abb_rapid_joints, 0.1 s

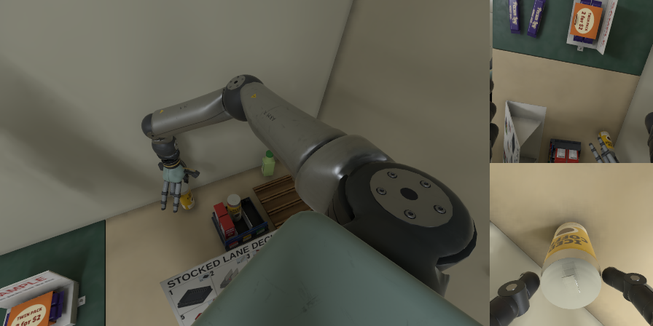R joints 87 25 -116 66 -64 8 12, 623 -226 131, 0 0 -100, -52 85 0, 55, tips 0 -37 145, 23 102 130, 0 35 147, -23 102 129. L joints 144 29 -134 95 -76 45 -52, 541 242 517, 0 0 -100, 97 -26 0, 126, tips 0 76 145, 23 -74 147, 0 -74 147, -23 -74 147. Torso joints 926. Base. Head -46 47. Camera 112 -57 801, 47 -48 -74, -72 -70 0
T_ROB_R: MoveAbsJ [87.0,25.0,-115.5,66.1,-64.4,7.9,12.1], vmax, fine, tool0;
T_ROB_R: g_MoveTo 54.5;
T_ROB_R: Set_thumb [0.0,-37.4,145.0];
T_ROB_R: Set_index [23.0,102.3,129.5];
T_ROB_R: Set_middle [0.0,34.8,146.7];
T_ROB_R: Set_ring [-23.0,102.5,128.9];
T_ROB_L: MoveAbsJ [144.5,29.0,-133.8,94.6,-75.6,44.5,-51.9], vmax, fine, tool0;
T_ROB_L: g_MoveTo 126.1;
T_ROB_L: Set_thumb [0.0,75.7,144.9];
T_ROB_L: Set_index [23.0,-74.0,146.6];
T_ROB_L: Set_middle [0.0,-74.0,146.6];
T_ROB_L: Set_ring [-23.0,-74.0,146.6];
Set_torso [925.7];
Set_base [0.0,0.0,0.0];
Set_head [-45.7,47.4];

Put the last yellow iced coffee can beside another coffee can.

T_ROB_R: MoveAbsJ [87.0,25.0,-115.5,66.2,-64.4,7.8,12.1], vmax, fine, tool0;
T_ROB_R: g_MoveTo 45.6;
T_ROB_R: Set_thumb [0.0,-32.4,145.0];
T_ROB_R: Set_index [23.0,102.3,129.6];
T_ROB_R: Set_middle [0.0,29.8,146.7];
T_ROB_R: Set_ring [-23.0,101.9,129.2];
Set_base [-0.1,0.0,0.0];
